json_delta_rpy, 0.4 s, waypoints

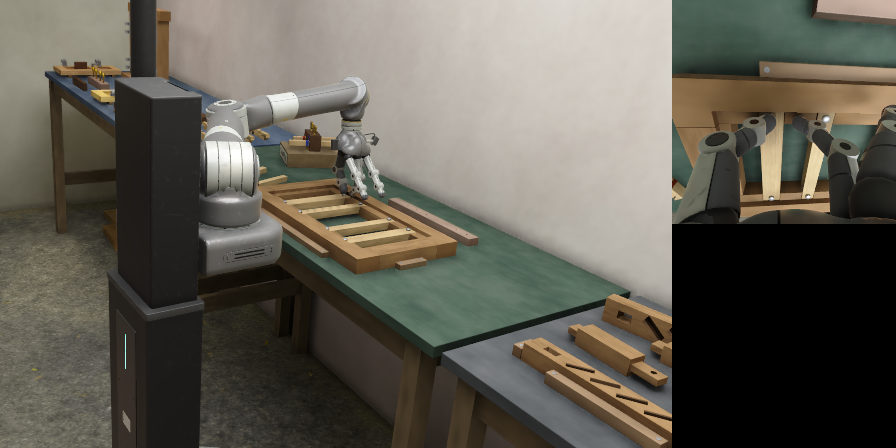R 629 315 959, 1 -7 -100, -3 -100 7, 21, tips 0 -23 176, 30 124 158, 0 22 178, -30 124 158. Base. Camera -623 -1294 1584, 57 75 -34, 81 -58 9

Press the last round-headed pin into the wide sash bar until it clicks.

{"arm": {"position": {"x": -29.8, "y": -15.6, "z": 40.1}, "rotation": {"roll": -0.5, "pitch": -4.9, "yaw": 0.5}, "grip": 0.33, "thumb": {"thumb_x": 0.0, "thumb_y": -15.0, "thumb_z": 1.1}, "index": {"index_x": 0.0, "index_y": 1.0, "index_z": -1.0}, "middle": {"middle_x": 0.0, "middle_y": 11.4, "middle_z": 0.0}, "ring": {"ring_x": 0.0, "ring_y": 0.0, "ring_z": -0.4}}}
